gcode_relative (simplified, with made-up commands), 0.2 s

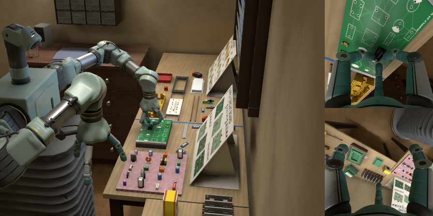R 385 -319 318, 0 0 -100, 0 100 0, 142, tips 0 -82 147, 71 41 147, -71 41 147. L 415 422 33, 1 1 -100, -51 -86 -1, 22, tips 0 19 133, 16 -10 132, -17 -9 132. Base. Camera 708 -1236 984, -12 88 -46, 99 14 0

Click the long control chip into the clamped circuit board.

T2 G91 G1 X0.7 Y-0.6 Z0.4 A-0.2 B0.0 C0.0 S22.0
